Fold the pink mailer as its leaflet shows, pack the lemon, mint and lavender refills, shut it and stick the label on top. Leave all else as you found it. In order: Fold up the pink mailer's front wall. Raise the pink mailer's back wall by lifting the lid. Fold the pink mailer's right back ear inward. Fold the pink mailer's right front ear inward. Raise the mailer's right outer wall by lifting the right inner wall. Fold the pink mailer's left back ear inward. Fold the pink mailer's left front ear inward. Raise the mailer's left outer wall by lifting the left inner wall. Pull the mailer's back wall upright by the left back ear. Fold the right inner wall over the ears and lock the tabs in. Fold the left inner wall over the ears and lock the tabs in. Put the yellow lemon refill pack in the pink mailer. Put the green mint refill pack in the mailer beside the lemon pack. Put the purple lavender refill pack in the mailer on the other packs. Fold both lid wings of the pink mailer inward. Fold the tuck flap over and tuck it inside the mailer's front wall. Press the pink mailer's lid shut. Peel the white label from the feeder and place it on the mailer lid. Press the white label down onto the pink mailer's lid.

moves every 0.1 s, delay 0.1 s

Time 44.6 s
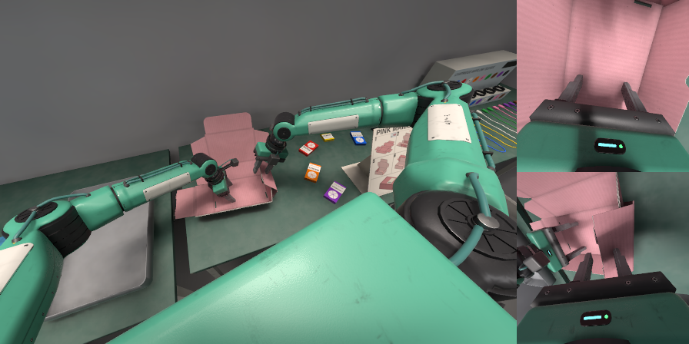C552 R500642359467594491592534521036e608562347 L472669355531595508523501403075e394593283 E471552

R484506496e482501510
R493504498
R502499500
R513488502
R523476504
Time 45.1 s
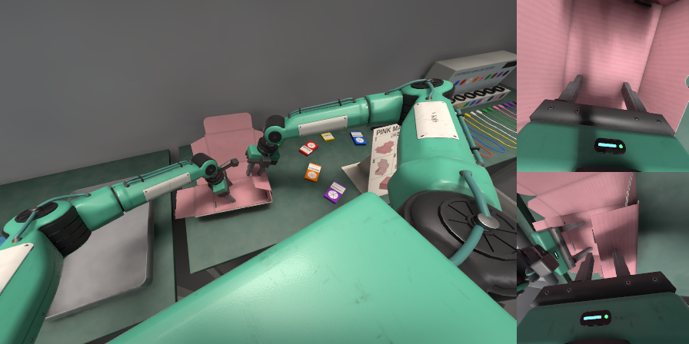C552 R496643358467594491592534521036e602563351 L472669354532595509523501403075e394593283 E471552

R528466506501500498500
R526466505501500497500
R514479503
R504493501
R500500500500500499500
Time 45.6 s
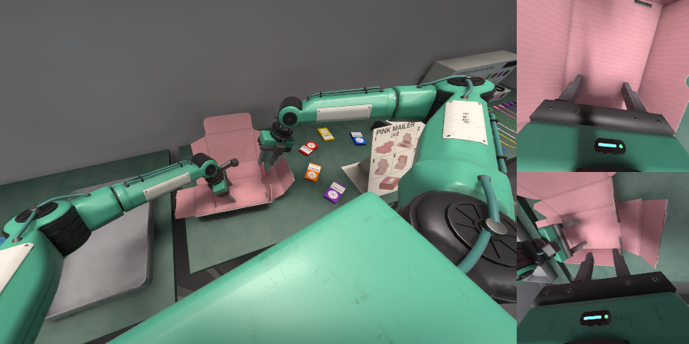C552 R506630360469595492593532521036e612558344 L472669355531595508523501403075e394593284 E471552

hold
hold
R493506486504479499540
R487512472509458499540e479501514
R484516467511449499540e476501516
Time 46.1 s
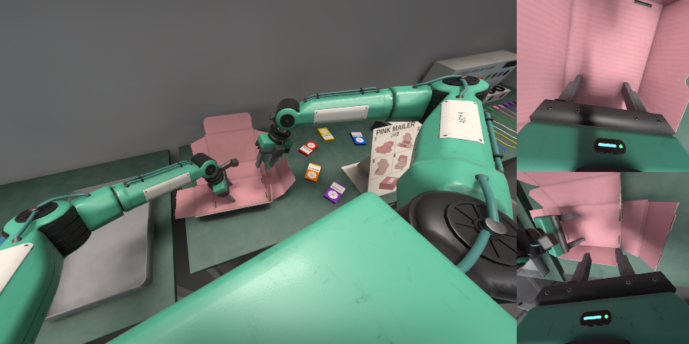C552 R504631356472596490587529540057e611558345 L472669355531595508523501403075e393593283 E471552

R484516468511448499538e472503517
R485520469511448498500e468506518
R486524473512448498500e464506518
R486529478511448499500e465509516
R488533483510452499500e465511514
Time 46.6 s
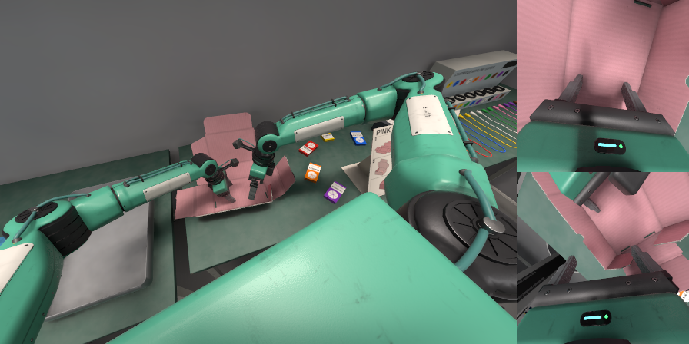C552 R497642341485598490514513598106e596560354 L472669355532595509523501403075e394593283 E471552

R493540490507470499500
R498547497503489500495
R500545504
R499539508500501500478
R497526513
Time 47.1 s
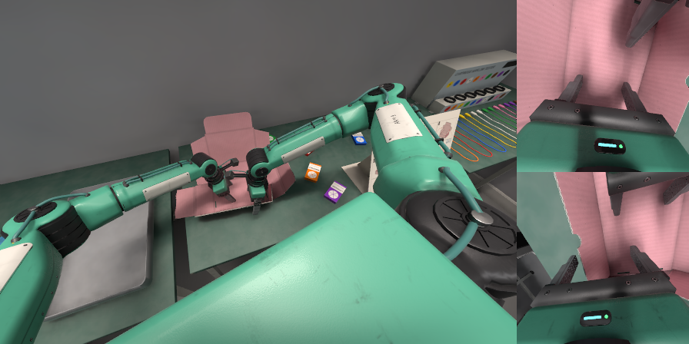C552 R494664338489599492478505597091e584569358 L472668354532595509523501403075e394593283 E471552

R497516515500500500487e493505501 L498506498499498498460
R498514512e494503501 L484485497492486493460
R499514505 L465463496484473487460
R500513501 L443456499480466483460
L428467503479465482467
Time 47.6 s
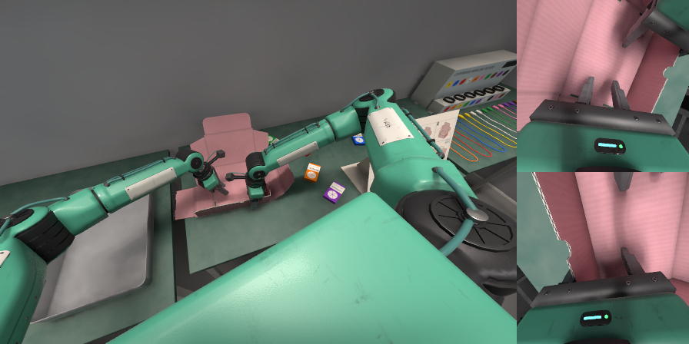C552 R492671343488599494478504597068e580573359 L462659354542591505546483413023e387592280 E471552

L420479514479465483500e471500473
L422487525480466484500e485500486
L439496535483471486500e505503504
L458504542486475488500e523505520
L470508544487478490500e537504531
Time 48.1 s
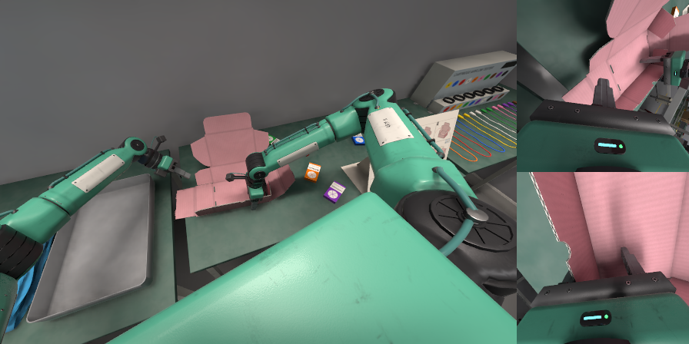C552 R493671344489599495478502598068e581573359 L427651366564577507573442463000e376592271 E471552

L486517534488480491500e539508527
L505528520490482492500e533514518
L521534511494488495500
L529533506
L523522503
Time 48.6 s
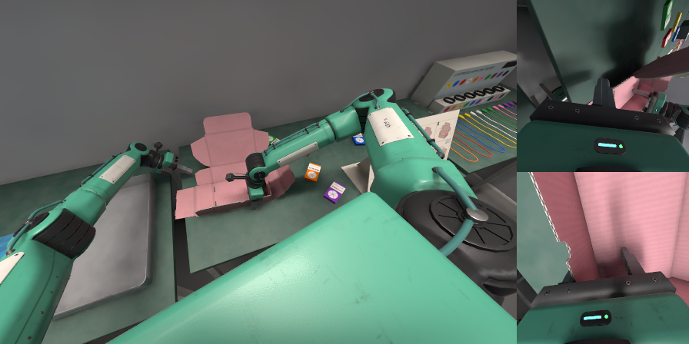C552 R493671344489599495479502598068e581573359 L427663379572568514569428496000e394598281 E471552

L510509501500500501500
hold
L500500500
hold
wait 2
L501501501
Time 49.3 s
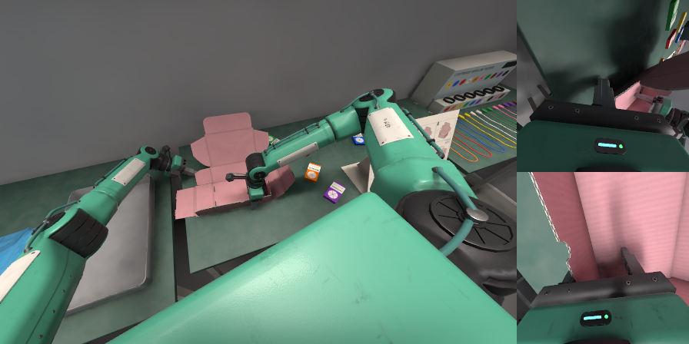C552 R493671344489599495479502598068e580573359 L431667379571569514570429497000e398600283 E471552

hold
hold
hold
L502492491501499500500
L505484481502498500500
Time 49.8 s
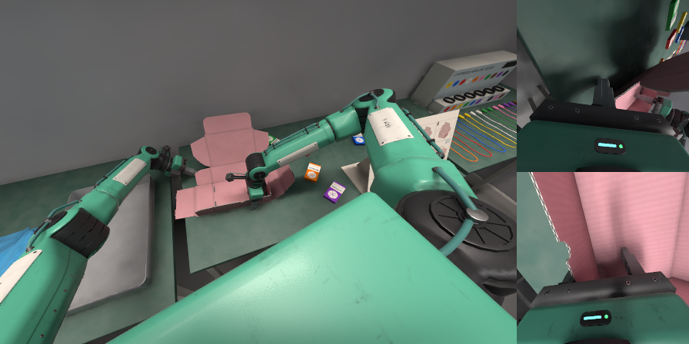C552 R493671344489599495479502598068e580573359 L431667379571569514570429496000e399600283 E471552

L505480474503498500500e453499466
L508480474504499501500e460495470
L515482478508496507500
L523484480512493514500
L531487483513493519500
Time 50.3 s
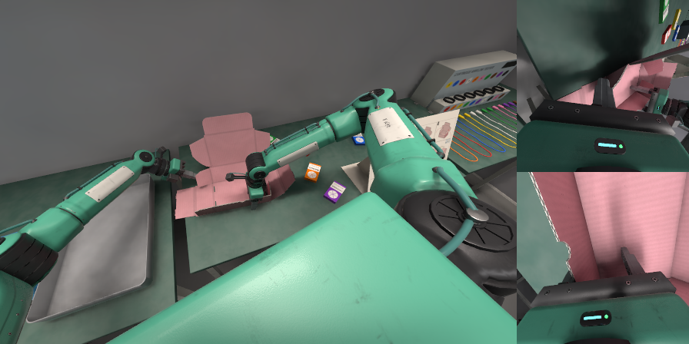C552 R493671344489599495479502598068e581573359 L436658368566571524574433494000e377598267 E471552

L536494487510493522500
L538501492507494524500
L539509500503494528500
L537516509500493531500
L529519517497493527500
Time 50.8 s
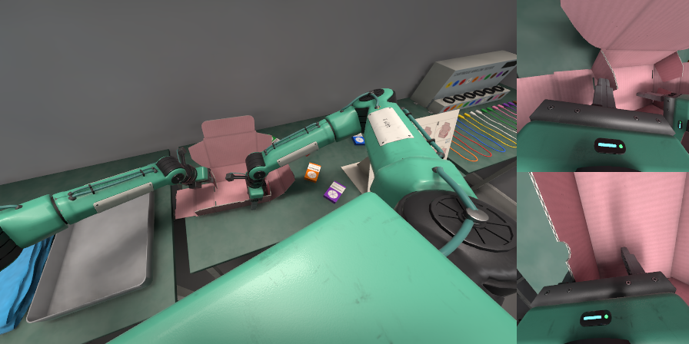C552 R493671344489599495479502598068e581573359 L453657363528586544596471496000e376583275 E471552

L519520521495495520500
L509514515496497511500
L503505503498499503500
L498492481496501495500
L496481461492502489500
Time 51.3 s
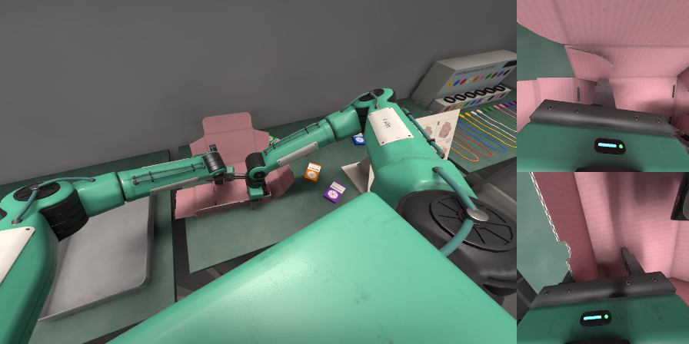C552 R492671343489599495479502598068e580573359 L462664369498591541600501504000e397583290 E471552

L491474451490503487500e456487474
L486472447489503487500
L475471441489503487500
L466474435489503487500
L466486433489503486500e451497442
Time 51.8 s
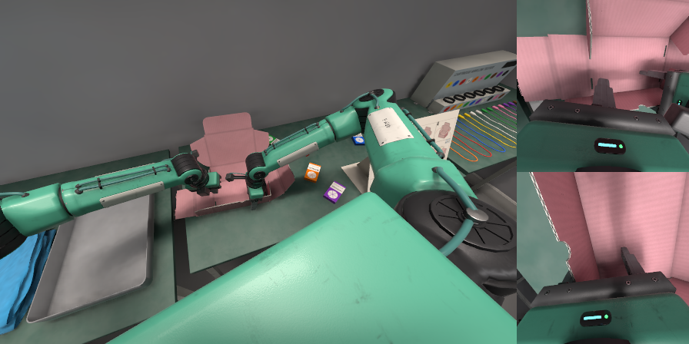C552 R492671343489599495479502598068e580573359 L456651344519595525598480501000e374578274 E471552

L473502438489503487500e462503446
L485525462493502492500e482514467
L495539491497501497500e500521491
L496528522e511515511
L494508543e516505522
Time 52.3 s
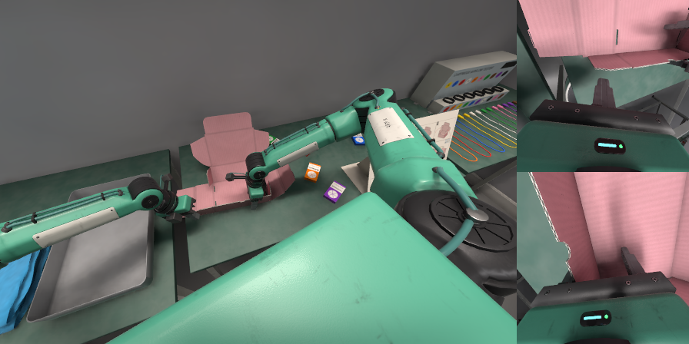C552 R493671344489599495479502598069e581573360 L445657321535593511593464501000e359581255 E471552

L501501547498500500500e521502529
L512504542496501500500e527505534
L525508534494501502500e535505540
L534510526493501505500
L538511515492501507500
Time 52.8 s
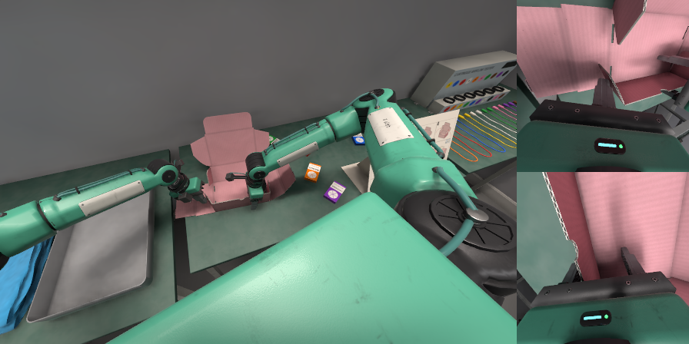C552 R493671344489599495479502598068e581573359 L449661341535594505594465502000e372584270 E471552

L537511503491501507500
L533508492492501506500
L527506486494501505500
L516503490
L503501497
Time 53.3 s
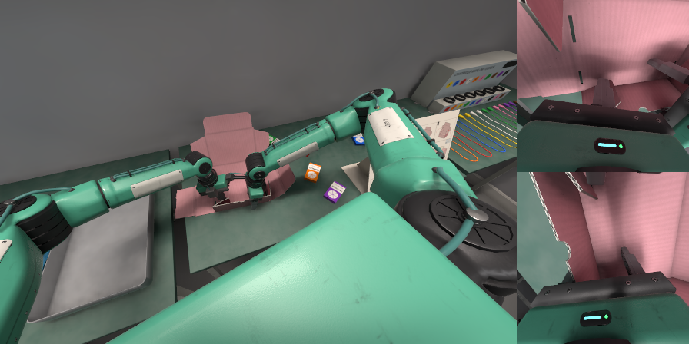C552 R492671344489599495479502598068e580573359 L467665341524597490597477504000e390586284 E471552

L482496508503499497500e487497492
L465491514507499494500e473496482
L453489505510498493500e459497469
L451491491510498494500e454495462
L453494491505496501500
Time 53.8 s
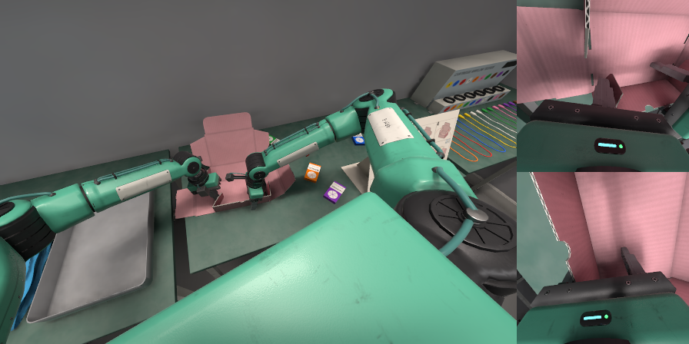C552 R492671344488599495479502598068e580573359 L456663344529596498596471503000e380585277 E471552

L458496499499494509540
L461501504496492513540
L461505504496492513540
L460510503496492513540
L463511502496493512540
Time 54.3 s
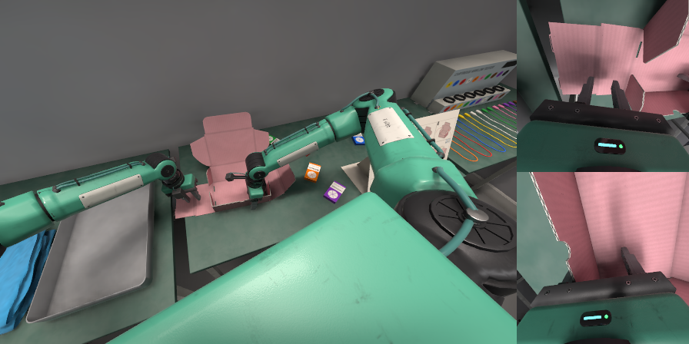C552 R492671344489599495479502598068e580573359 L433661342516599502598483514041e371579271 E471552

L477508501497495508530e502495503
L492503500499498503500
hold
hold
L500511502
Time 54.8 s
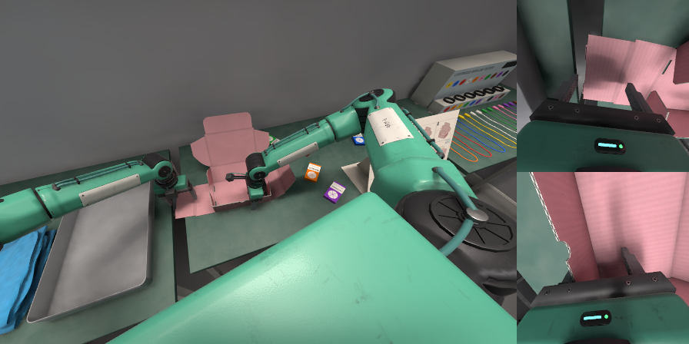C552 R493671344489599495479502598068e581573359 L423665343505600500598495521092e371577271 E471552

L500520503500501501500
L506516504
L512505504500500500500
L511499503
L505497501
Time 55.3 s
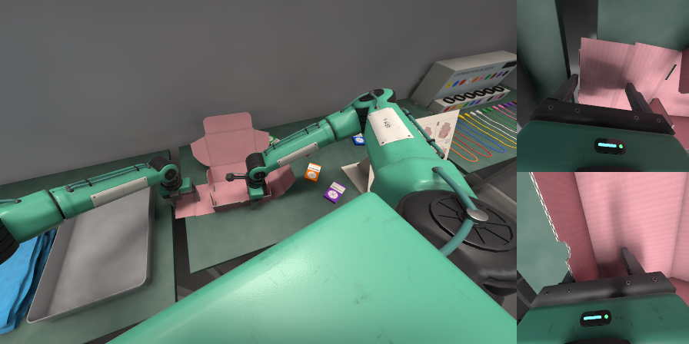C552 R493671344489599495479502598069e581573359 L425670344504600499598496520092e374581274 E471552

L505495501
L505494501
L506492501
L507491501
L508489502
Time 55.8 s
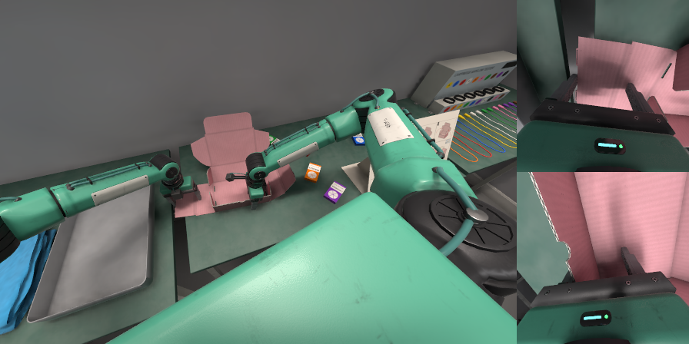C552 R493671344489599496479502598068e581573359 L426668345503600499598497521093e375580274 E471552

L510488502e501493503
L512486503e501492503
L514485503e502493504
L517485504e504493506
L519487504e505496506
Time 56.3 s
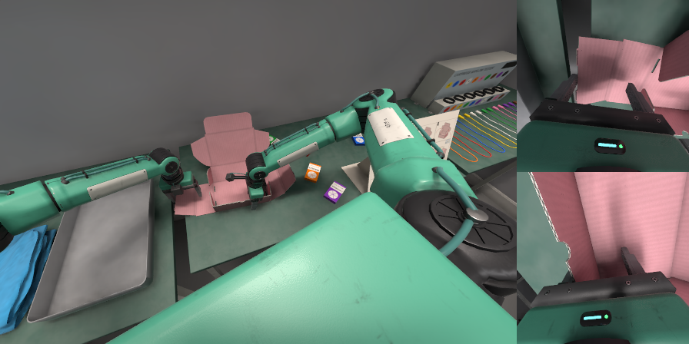C552 R493671344489599496479502598069e581573359 L428661345502600499598498521094e375575276 E471552

L520489504
L516494503
L494503499501500496500
L472513494
L468529493
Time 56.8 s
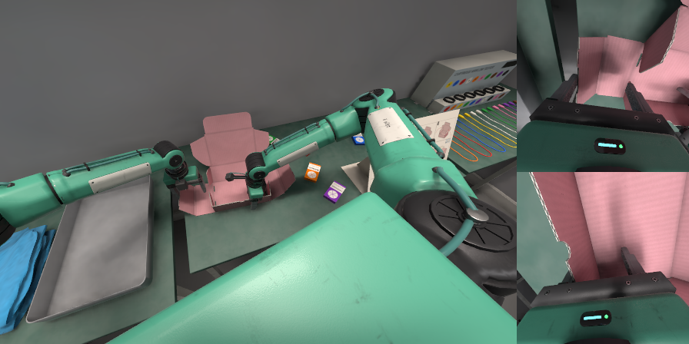C552 R492671344488599495479502598068e580573359 L432656346504600500598496521092e375573276 E471552

L479538495500500498500e496519490
R501512499 L497527499501500496500e501515496
L510506503502500494500
L513488503502500492500
L510479502502500490500
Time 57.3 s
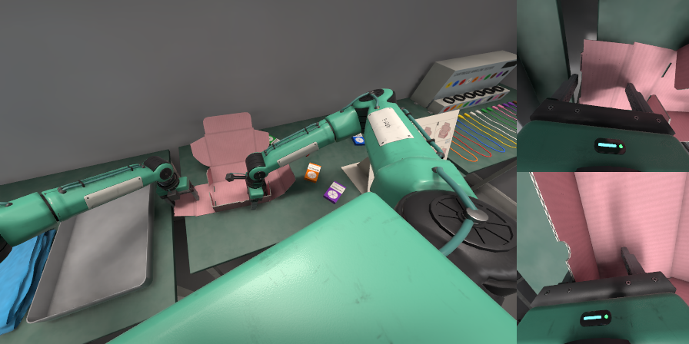C552 R493671344489599495479502598068e581573359 L425668344511599501597489520092e372581271 E471552

L509475503502500490500
L513476504502500490500
L521475506502500490500
L528474507502500491493e502496504
L529473507e505491509
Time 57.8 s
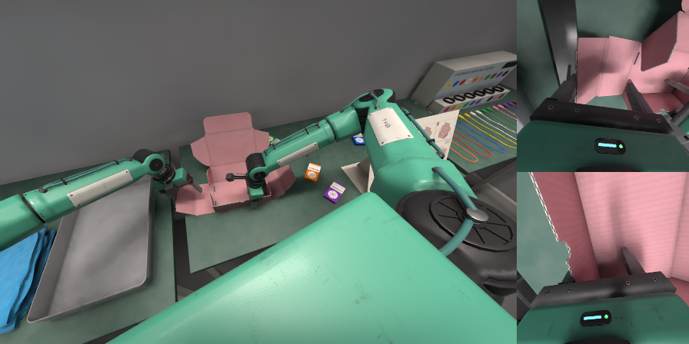C552 R493671344489599496479502598069e581573359 L432656346528596505594471520092e369580268 E471552

L526473506501500498480e507489512
L526474507e509489513
L530477507500500499484e513491516
L534483508e517493519
L536491509500500499490
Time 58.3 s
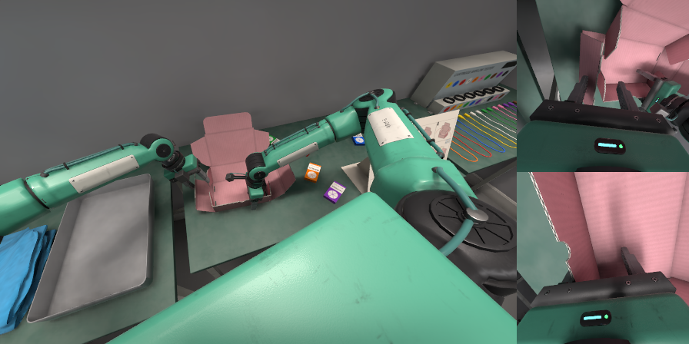C552 R493671344489599496479502598069e581573359 L447642349532594506592467520050e373574274 E471552

L536498509
L533503508500500500495
L525506506
L517506504
L508504502
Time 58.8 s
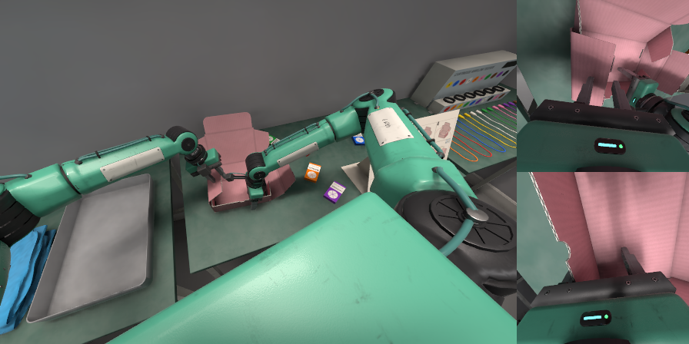C552 R492671344489599496479502598069e580573359 L464641353532594506592467519035e383575283 E471552

L501501500
L489490498
L479478496e484485491
L473467495500500501500
L473465494499500503500
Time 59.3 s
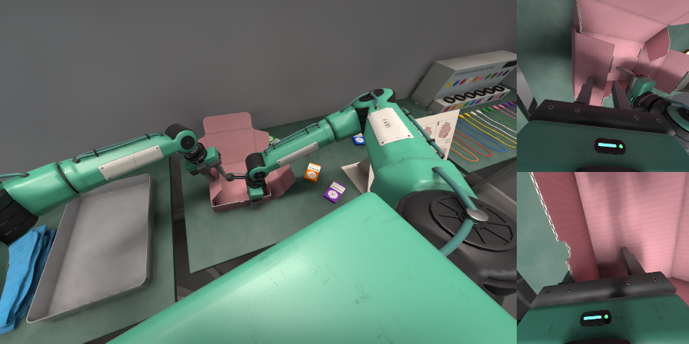C552 R492671344489599496479502598068e580573359 L462637352533594506592467519036e381572282 E471552

L483476496
L494492499
hold
hold
L491517513493505505500
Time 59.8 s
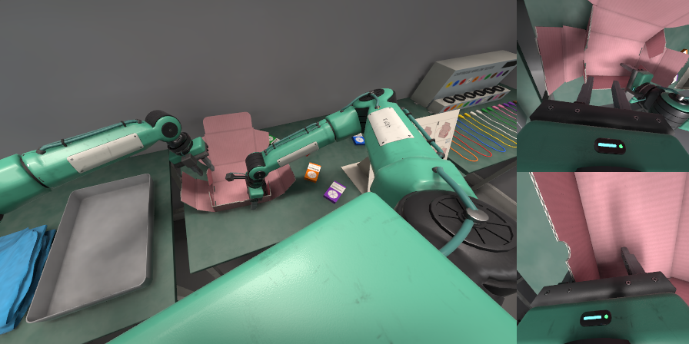C552 R492671344489599496479502598069e581573359 L455627351530595505593469520035e376566279 E471552

L482533526487509510500
L479541533484511512500
L480540530485510511493e559512535
L491540515491506507500
L501540500497502503500
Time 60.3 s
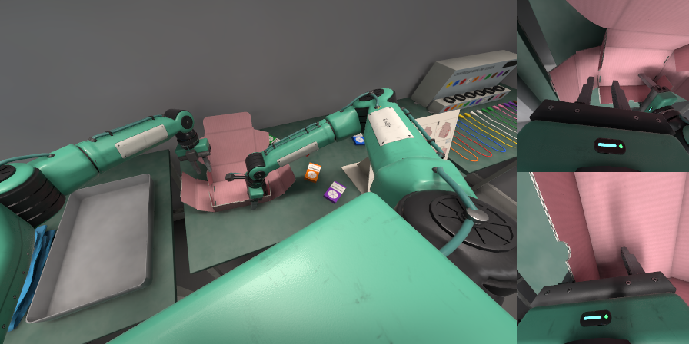C552 R492671344489599496479502598068e580573359 L447642362515597481599487511028e396571292 E471552

L504541492
L504537492500500500487
L502525495
L500512497501500500485
hold
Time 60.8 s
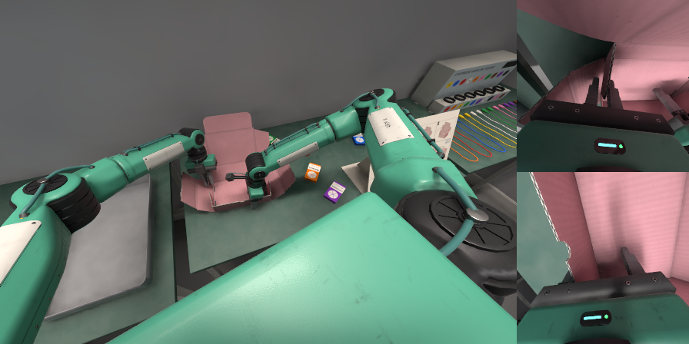C552 R492671344489599496479502598069e581573359 L448661361512597478599490509015e402581293 E471552

L498502499
R501511499493500499500 L499502499501498501500
R501510499490500498500 L500503498504496504500
R501509499488500498500 L503506496512490510500e486488496
R501509499487500497500 L505509495520485514500
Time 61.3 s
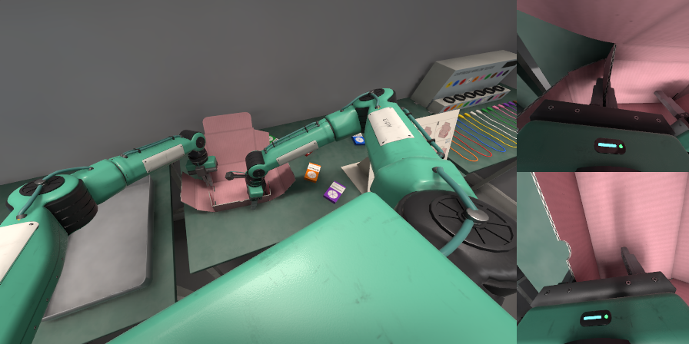C552 R492671344489599491479506597068e580573359 L448662360510598483599492511002e400581292 E471552

R500508499487500497500 L506511495523481515500
R501508499487500497500 L506511496523481513500
R501509498490500498500 L505511496523484510500
L503510496521489507500
L501508496515494504500
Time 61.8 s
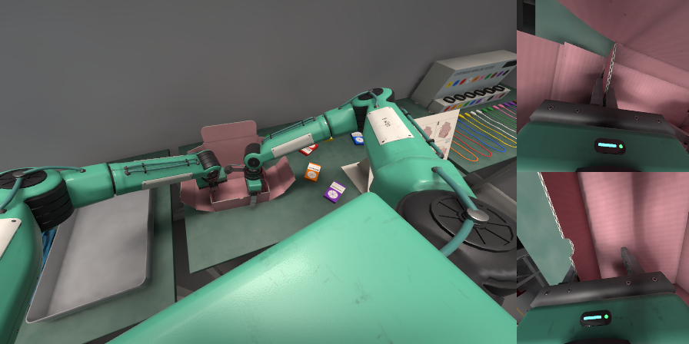C552 R492669344493597477479521595068e579573359 L452666359485595526592504539003e396574291 E471552

L499506497509497502500e500503499
L499508497504498501500e502504500
R501510497 L499510497e503507500
R501503497 L499510497e501506499
R501492497497500500516
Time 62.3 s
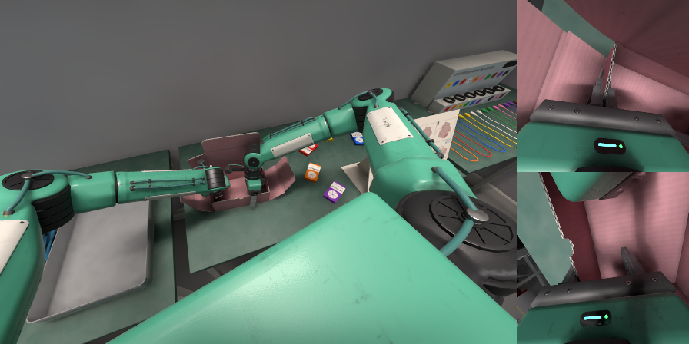C552 R492669344493597476479522595068e579573360 L453668359479588542590501543002e396576291 E471552

R501476497503500501500e508485500 L498510497
R501460500510502502500e514476499
R505450503509513502500e524474495
R510447511506525503460e534475490
R514458519506536506460e538483485
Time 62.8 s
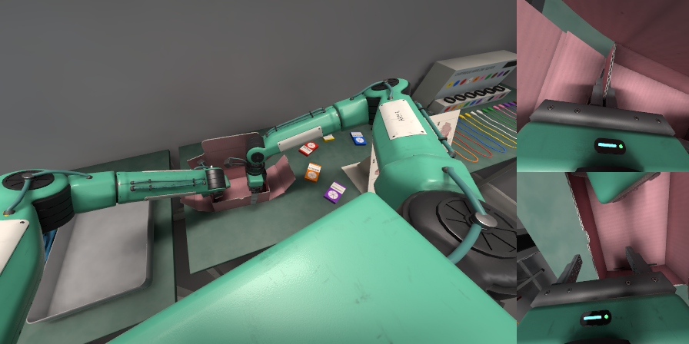C552 R494655344489598486486512598084e586565358 L453668358479588542590501544002e396576291 E471552

R515470525509542508460e537490483
R515478527511545509460
R514479528512545509461
R514480530512545509500
R514482531512545509500
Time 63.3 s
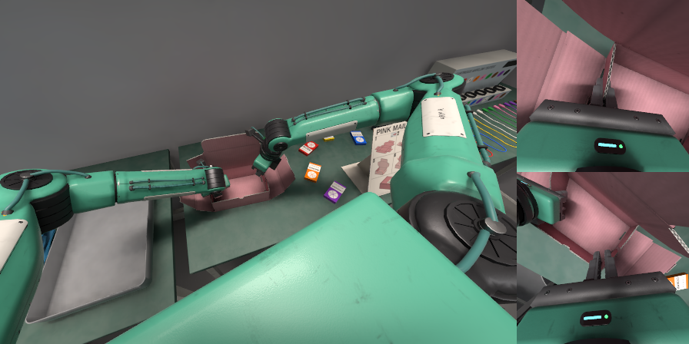C552 R501638357476596517557499582000e604559349 L453668358479588542590501544002e396575291 E471552

R513485533512546510500e502504499
R512488534512543509500e494503504
R504494535507527506500e490501506
R496500534503510502500
R494501527
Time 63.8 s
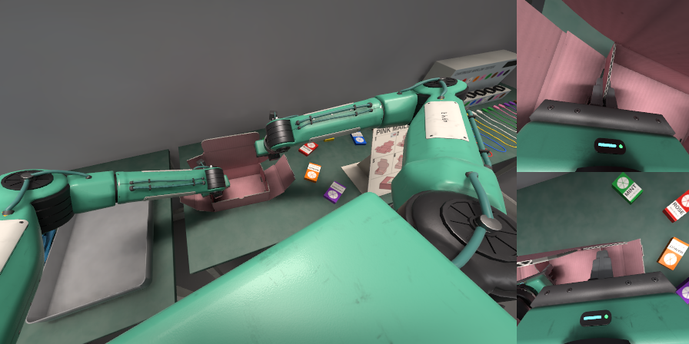C552 R507631375488586550597500523000e605561349 L453668358479588542590501544002e396575291 E471552

R497501515499500501500
R508500494491497509500
R521499476484494517500
R533500468482494517500
R538504469483495512500
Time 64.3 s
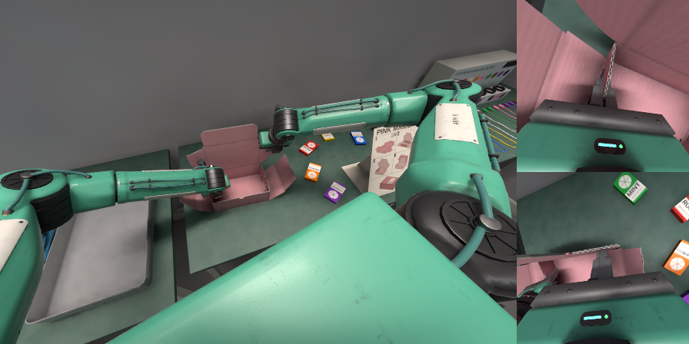C552 R510631378476589539596515525000e614561343 L453668358479588542590501544002e396575290 E471552

R540508474483495509500
R542511481483495508540
R545515492483496508540
R544519501483496508540
R542524506483496508537
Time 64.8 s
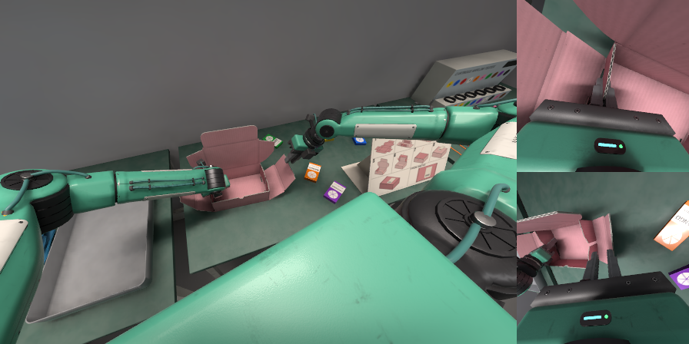C552 R532636367457590508589540524027e634559321 L453668358479588542590501544002e395575291 E471552

R535529507485496508500
R518536504491497505500
R502539500
R496526498
hold
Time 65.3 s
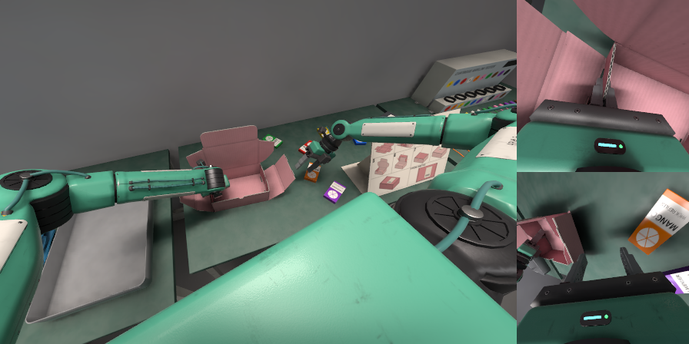C552 R546653370448584487582554518064e634561321 L452668358479588542590501544002e395575290 E471552

hold
hold
hold
hold
R498499499
hold
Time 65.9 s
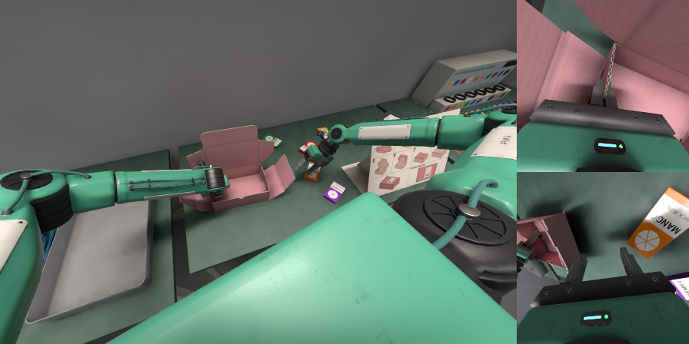C552 R546655370448585488583553518064e634562322 L453668358479588542590501544002e395575290 E471552

hold
R499499500
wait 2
R485502500499499500500e490501514
R470503501500498501512
R457493497501498504500
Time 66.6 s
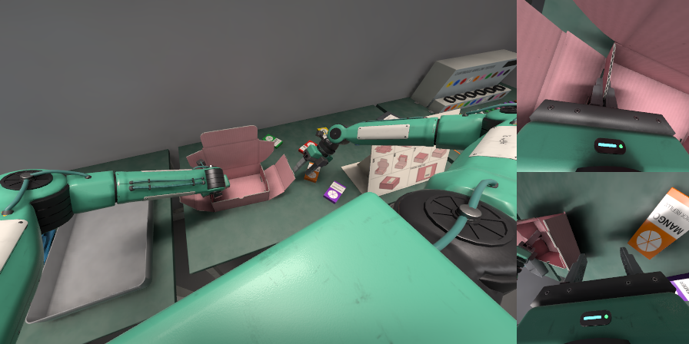C552 R543656370448584487582554518064e632562324 L452668358479588542590501544002e395575291 E471552

R452483490502499508519
R449486487503500512500
R451496487504499514500
R454505488504499513500
R459509490504499510489e482511517
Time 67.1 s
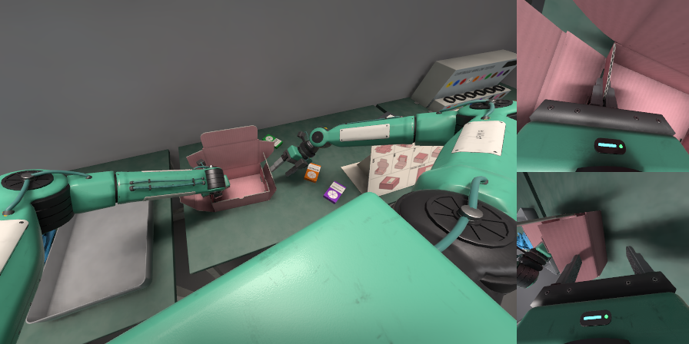C552 R519652366435576489572565523087e625565331 L453668358479588542590501544002e396576291 E471552

R465505491504500499500e477500522
R472500492505501487470e471487527
R481500494505502482500
R491505498505503480496
R498508500505504480500
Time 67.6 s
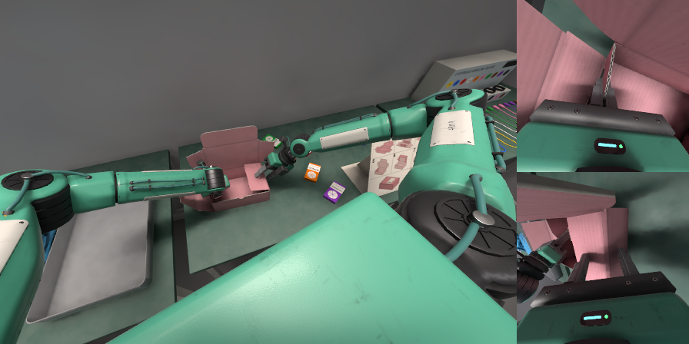C552 R503654361441580495576558527056e613564343 L453668358479588542590501544002e396576291 E471552

R501508501506504480495
R502510503506503482500
R501512505507503485494e475498515
R501514507510503489500e479501512
R501516509513502492492
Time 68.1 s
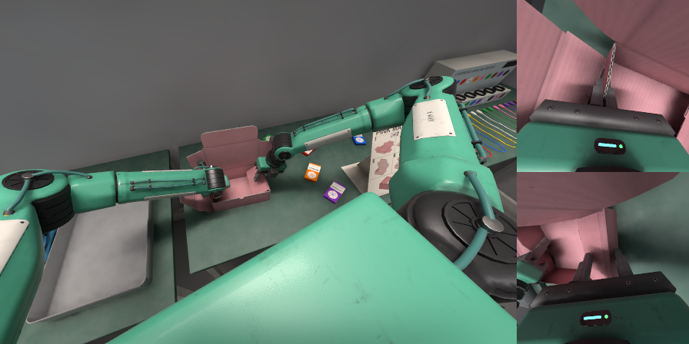C552 R503659362469595507592528527042e601561351 L453668358479588542590501544002e396576291 E471552

R503516510517503492500
R502514511520504493487
R503510510519505493500
R503508509515505493490
R504509508509504495490
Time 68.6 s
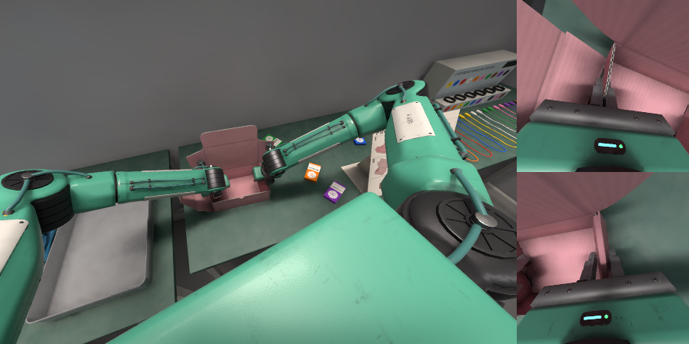C552 R504665367483592536596507526024e592567355 L453668359479588542590501544002e396576291 E471552

R505511507504502497490
R505514506502501498490
R505518506501501497490e493507502
R506523507e490507503
R507529508
